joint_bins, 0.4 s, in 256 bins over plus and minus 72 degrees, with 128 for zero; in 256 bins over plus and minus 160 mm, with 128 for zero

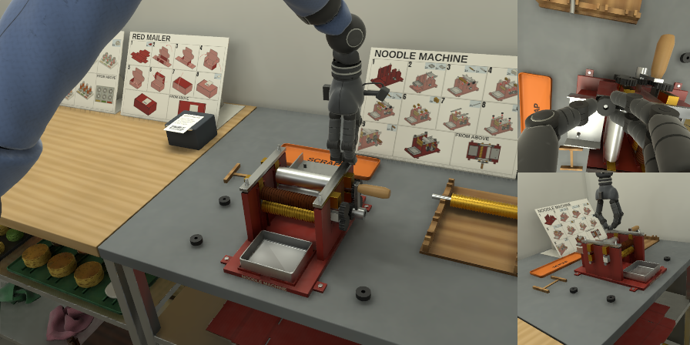R joints -9 136 -39 99 -33 38 -46, 474 -876 184, 0 0 -100, -89 46 0, 17, tips 0 -20 176, 15 19 178, -15 20 178. Torso joints 660. Base. Camera -506 -666 760, 85 -1 -52, -7 -99 -11

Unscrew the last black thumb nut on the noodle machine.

118 137 120 129 151 132 61 3 128 128 128 128 128 128 128 128 128 128 128 128 128
